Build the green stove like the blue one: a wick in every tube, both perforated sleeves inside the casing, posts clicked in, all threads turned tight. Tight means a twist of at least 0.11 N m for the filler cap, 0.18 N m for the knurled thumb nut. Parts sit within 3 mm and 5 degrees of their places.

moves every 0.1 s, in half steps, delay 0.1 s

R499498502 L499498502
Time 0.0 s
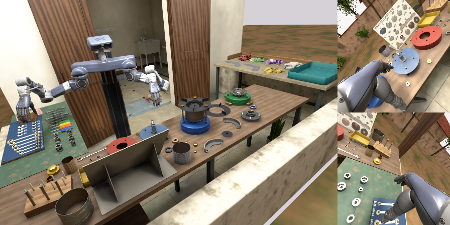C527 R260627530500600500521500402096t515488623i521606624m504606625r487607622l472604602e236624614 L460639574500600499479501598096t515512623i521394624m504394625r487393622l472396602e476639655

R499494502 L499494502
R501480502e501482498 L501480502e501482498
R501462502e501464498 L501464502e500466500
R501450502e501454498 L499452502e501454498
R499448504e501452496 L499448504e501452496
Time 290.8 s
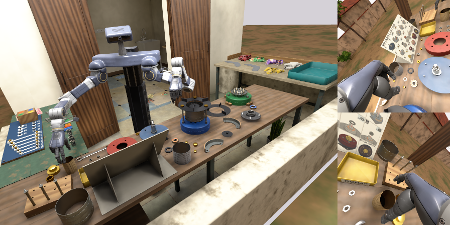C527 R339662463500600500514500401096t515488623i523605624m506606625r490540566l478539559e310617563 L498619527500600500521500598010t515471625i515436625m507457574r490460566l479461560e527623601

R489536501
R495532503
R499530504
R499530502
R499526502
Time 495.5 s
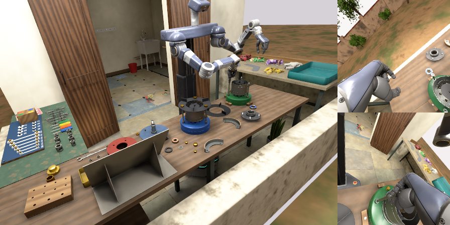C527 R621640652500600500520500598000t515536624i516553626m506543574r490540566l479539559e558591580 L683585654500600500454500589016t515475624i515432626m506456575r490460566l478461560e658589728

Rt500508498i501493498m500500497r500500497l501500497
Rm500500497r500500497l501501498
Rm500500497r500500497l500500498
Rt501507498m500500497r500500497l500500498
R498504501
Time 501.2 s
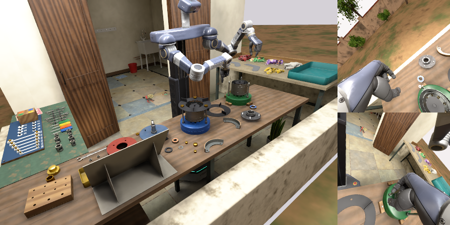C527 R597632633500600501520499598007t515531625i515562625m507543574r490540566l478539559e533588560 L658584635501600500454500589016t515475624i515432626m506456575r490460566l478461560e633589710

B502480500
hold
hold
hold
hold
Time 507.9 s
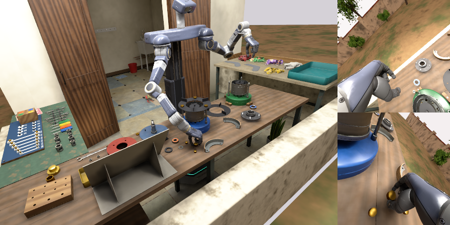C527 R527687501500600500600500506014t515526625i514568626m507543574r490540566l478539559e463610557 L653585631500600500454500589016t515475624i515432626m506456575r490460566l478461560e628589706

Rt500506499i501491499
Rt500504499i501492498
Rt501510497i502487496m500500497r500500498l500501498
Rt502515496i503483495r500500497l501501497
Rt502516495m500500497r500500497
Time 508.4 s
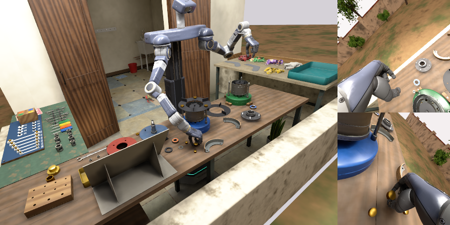C527 R527687501500600500600500506012t515527625i515565626m507543572r490540564l479539557e463610557 L653585631500600500454500589016t515475624i515432626m506456575r490460566l478461560e628589706

Rm500500497r500500497l501501498
Rt501515496m500500497r500500497l500500498
Rm500500497r500500497l500500498
hold
R498494501m500500497r500501497l500501498
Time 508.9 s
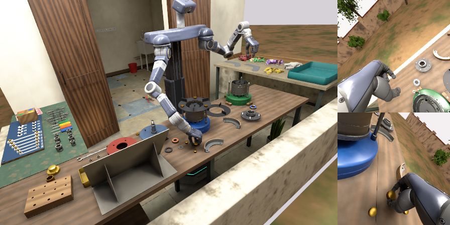C527 R527687501500600500600500506012t515528624i515565626m507544568r490540560l479540554e463610557 L653585631500600500454500589016t515475624i515432626m506456575r490460566l478461560e628589706

R498480501
R498468499t502513497i502487496m500500497l500501498e483486493
R498462501t502508498i501491497m500500497r499501498
R499450502t501507498i500493498m500501498r499501499
R499432502m499501500
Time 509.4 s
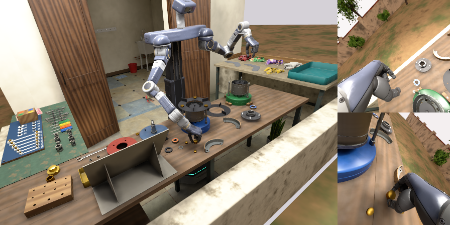C527 R527678501500600500600500506013t516527624i515565626m507544564r490542557l478541552e458607556 L653585631500600500454500589016t515475624i515432626m506456575r490460566l478461560e629589706

R499418502r500501501l500500501
R498406501m500500501e473466486
R498400501e474460483
R499400502e478460482
R500400500e484460483
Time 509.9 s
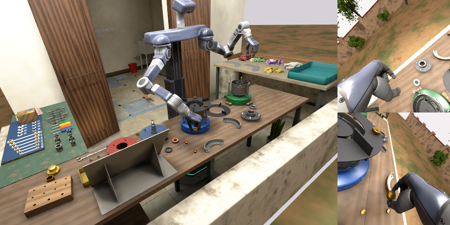C527 R527653501500600500600500506013t516527624i515565626m507544564r490542558l478541552e451598554 L653585631500600500454500589016t515475624i515432626m506456575r490460566l478461560e629589706

R500400500t500509498i501491498e488458482
R498402501t501511498i502489498r500500499l501500499e491458481
R499404504t501512497i502488497m500501499e493458481
R499414502t500507499i501492498e496460482
R499432502
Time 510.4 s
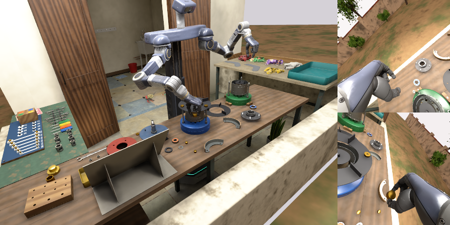C527 R527628501500600500600500506013t515527624i515565626m507545563r490542557l479541552e447587550 L653585631500600500454500589016t515475624i515432626m506456575r490460566l478461560e628589706

R499456502m500500501l500500501
R498480501t501509498r500500501
hold
hold
hold
hold
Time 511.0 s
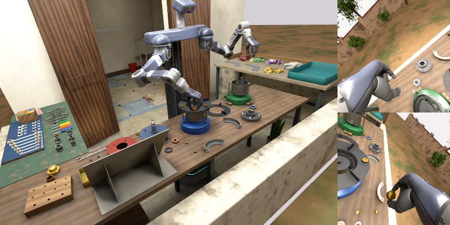C527 R527622501500600500600500506013t515527625i515565626m507545564r490542558l478541553e447585549 L653585631500600500454500589016t515475624i515432626m506456575r490460566l478461560e628589706

R499498502
hold
R501498502
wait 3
B499501500
B496506500
B491514500
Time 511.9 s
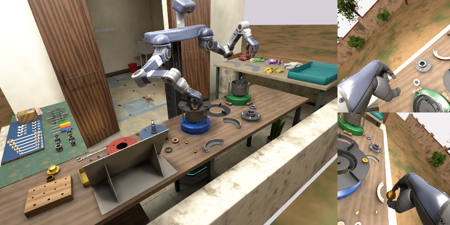C527 R528622501500600500600500506013t515527625i515565626m507545564r490542558l478541553e448585549 L653585632500600500454500589016t515475624i515432626m506456575r490460566l478461560e629589708

B487522500
B482528501
B478535501
B475541501
B472545501
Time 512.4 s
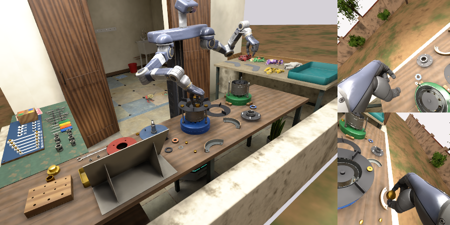C527 R535622516500600500600500506013t515527625i515565626m507545564r490542558l478541553e456585567 L661585648500600500454500589016t515475624i515432626m506456575r490460566l478461560e637589725

B469549501
B467553501
B465557501
B463558501
L501500504 B463559501
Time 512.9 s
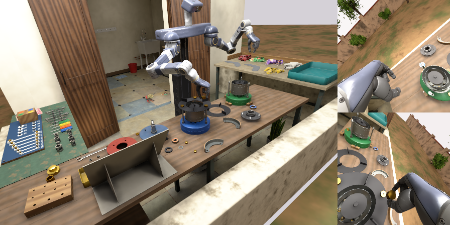C527 R550622547500600500600500507013t515527625i515565626m507545564r490542558l478541553e471585598 L675585678500600500453500588016t515475624i515432626m506456575r490460566l478461560e652589757

B463560501
B463559501
B464557501
B466554502
B468551501
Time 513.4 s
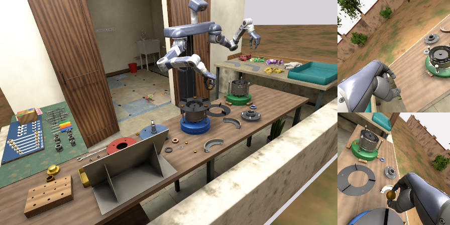C527 R567622581500600500600500507013t515527625i515565626m507545564r490542558l478541553e488585631 L692585713500600500453500588016t515475624i515432626m506456575r490460566l478461560e667589791

B470547501
B474542501
B477537501
B481530500
B485524500
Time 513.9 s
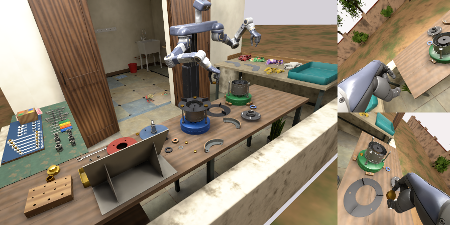C527 R580622607500600500600500507013t515527625i515565626m507545564r490542558l478541553e499585654 L704585739500600500453500588016t515475624i515432626m506456575r490460566l478461560e678589815

B490517501
B494510501
hold
hold
hold
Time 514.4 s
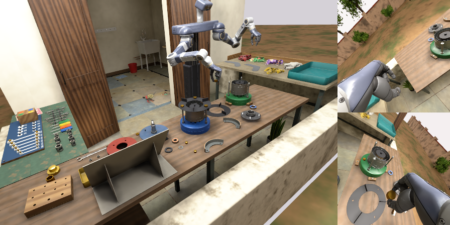C527 R583622613500600500600500508013t515527624i515565626m507545564r490542558l478541553e502585659 L707585746500600500453500588016t515475624i515432626m506456575r490460566l478461560e681589820

hold
hold
hold
hold
hold
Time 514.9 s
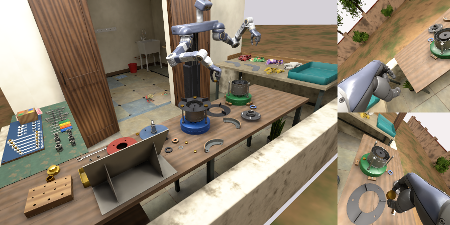C527 R583622613500600500600500508013t515527624i515565626m507545564r490542558l478541553e502585659 L706585746500600500452500588016t515475624i515432626m506456575r490460566l478461560e680589820

hold
R488516499500518500500
R476534498500538500500
R468544498500550500500
R468546498500552500500e464528540
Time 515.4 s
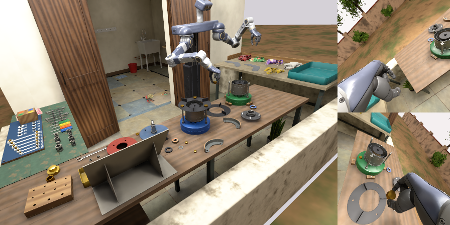C527 R580627612500600500599500489013t515527624i515565626m507545564r490542558l478541553e496589665 L706585745500600500453500588016t515475624i515432626m506456575r490460566l478461560e680589820

R466544497500554500500e466524541
R464540497500554500500e471522540
R459532499498554499500t502509498e472522542
R454524500498554499500t502508498m500499501e474520543
R449514503500554500500t501509498
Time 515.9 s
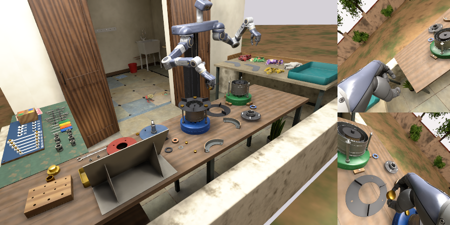C527 R570638611500600500582500442013t516527625i515565626m507545564r490542558l478541553e488596677 L706585745500600500453500588016t515475624i515432626m506456575r490460566l478461560e680589820

R447508505500554500500t500510497i501490497r500500499
R443508505500554500500t500508498i501491498m500501499
R441512503500552500500i501492498
R447538498500544500500e497528534
R454566494502534501500m500500501
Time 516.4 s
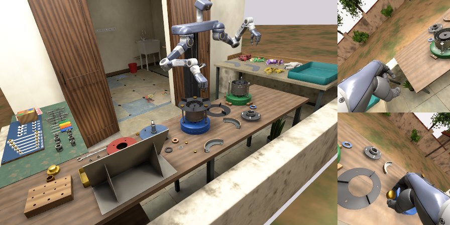C527 R555642612501600499544499410013t516527624i515565626m507545564r490542557l478541553e485603688 L706585746500600500453500588016t515475624i515432626m506456575r490460566l478461560e680589820

R466588489501520502500
R479598486
R485602486i501491498e521528514
R487602486498502499500t500510498i501490497e521524508
R489598487t501511498i502488497m500500499l500500499
